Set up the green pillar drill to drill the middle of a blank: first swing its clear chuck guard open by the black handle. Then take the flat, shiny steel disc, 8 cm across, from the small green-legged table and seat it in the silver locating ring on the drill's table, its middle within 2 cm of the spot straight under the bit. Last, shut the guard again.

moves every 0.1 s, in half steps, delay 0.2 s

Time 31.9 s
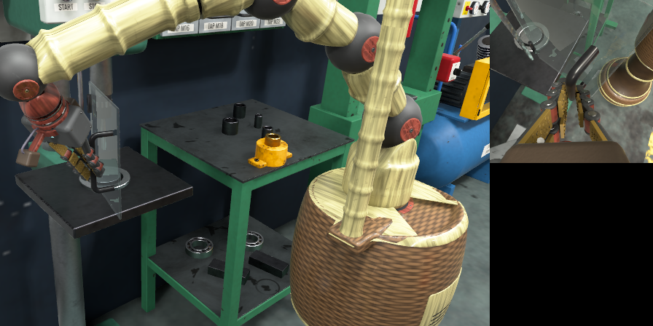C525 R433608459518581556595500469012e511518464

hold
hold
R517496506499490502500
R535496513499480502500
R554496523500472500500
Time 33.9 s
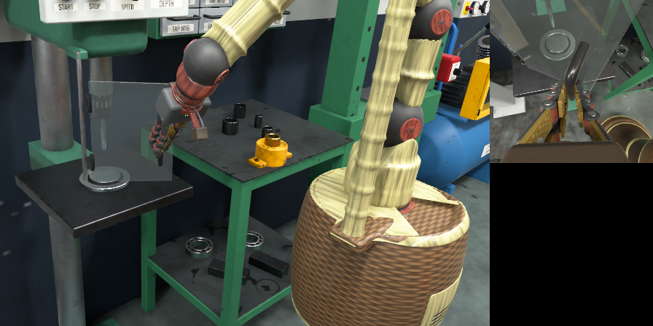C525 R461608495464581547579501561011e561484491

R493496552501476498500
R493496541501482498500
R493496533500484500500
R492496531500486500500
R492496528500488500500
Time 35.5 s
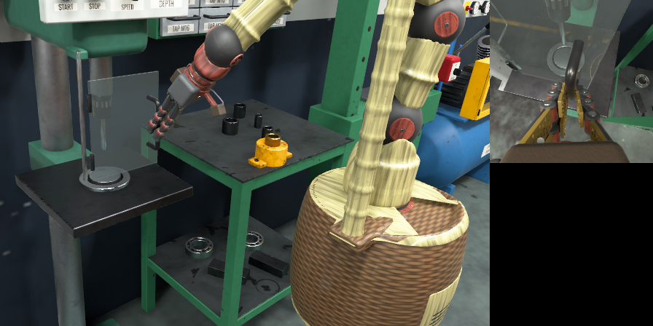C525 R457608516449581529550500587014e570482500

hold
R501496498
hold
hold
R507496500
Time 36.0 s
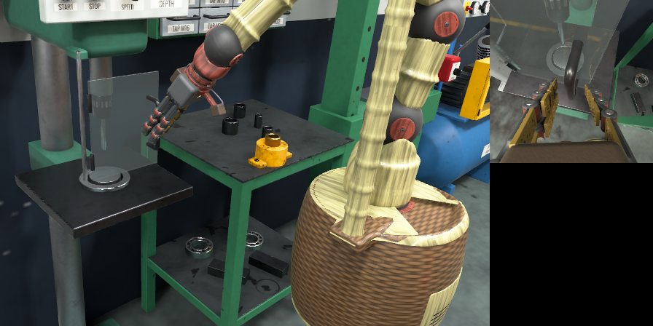C525 R457608516449581530550500586044e570482500

R521492490
R539488480500500500514
R555482469
R565478461500500500540
R566474457500500500540
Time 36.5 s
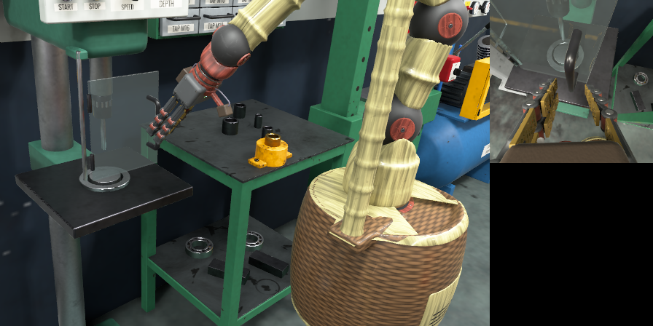C525 R462607513449581530550500586044e574481500

R563474457500500500540
R559474457498500499540
R558474458498500499540
R549480465499500497540
R539484473499500497540
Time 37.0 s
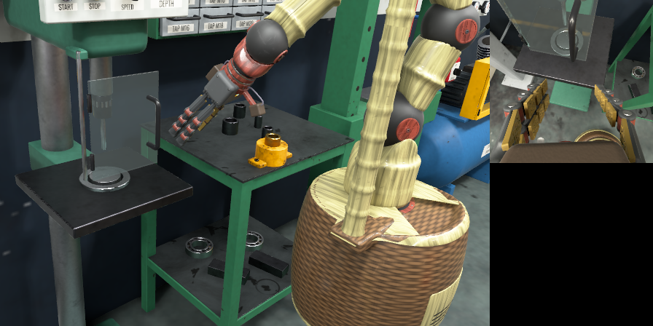C525 R478600501448580530550500587080e591480502

R521490485498500499539
hold
hold
hold
hold
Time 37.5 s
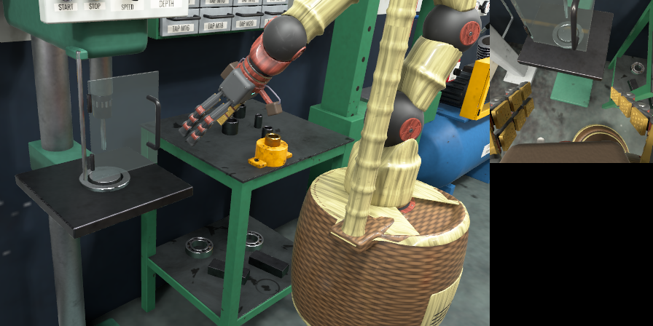C525 R484598497449581529550501586123e599480505

hold
hold
hold
hold
hold
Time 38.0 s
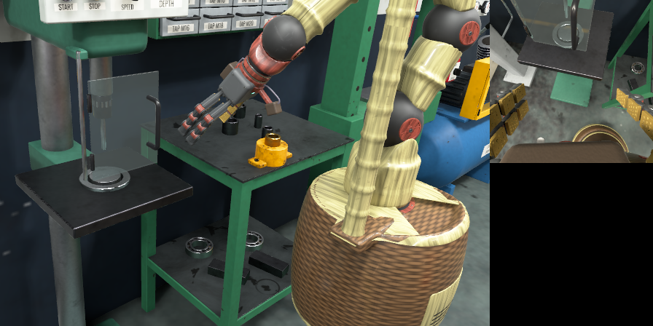C525 R484598497449581529550500586132e599479505

hold
hold
hold
hold
hold
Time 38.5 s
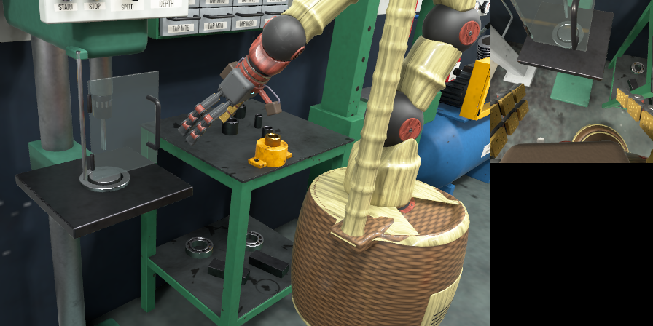C525 R484598497449581529550500586132e599479505

done
